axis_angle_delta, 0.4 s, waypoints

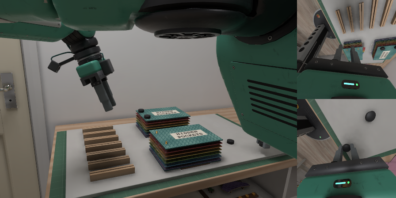R 364 -236 894, -1 0 -100, 96 -26 -1, 25. L 437 264 1047, -14 -34 -93, 92 -40 1, 27. Base. Camera -116 355 1211, 91 -33 -26, -34 -94 2

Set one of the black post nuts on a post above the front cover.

right position: 3.9 12.7 6.1; rotation: -0.01 0.05 -1.00 3.9; gripper: 2.0
left position: 0.0 0.1 -0.1
base: 0.0 0.0 0.0
